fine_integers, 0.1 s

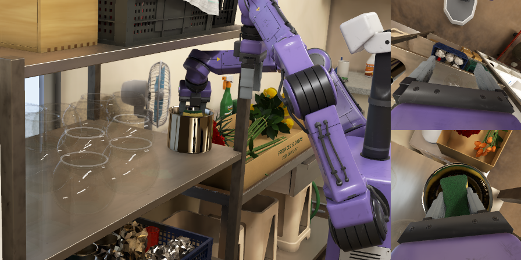R 616 -408 113, 20 -49 -85, -92 -39 0, 50. L 359 3 295, 0 0 -100, 0 100 0, 94. Camera 81 1527 607, 25 -93 -26, -96 -27 6
61649,-40752,11348,22943,-15276,6594,5049,35864,326,29466,-6,31394,-13,9400

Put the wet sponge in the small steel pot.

61728,-40920,8816,23986,-15992,4904,4800,35874,389,29466,-7,31400,-13,9400
